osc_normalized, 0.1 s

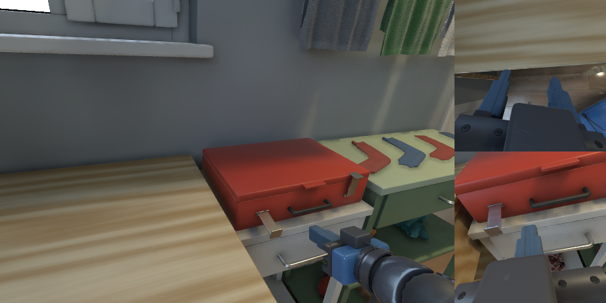R 556 -376 751, 82 -47 -31, -50 -87 0, 0. L 498 197 880, 56 -16 -81, -62 -73 -29, 55. Base. Camera 447 63 1103, 57 -71 -41, -76 -64 5

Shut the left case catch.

[0.060, 0.090, -0.058, 0.000, 0.000, 0.000, 1.00, 0.000, 0.000, 0.000, 0.000, 0.000, 0.000, -0.17, 0.000, 0.000, 0.000]
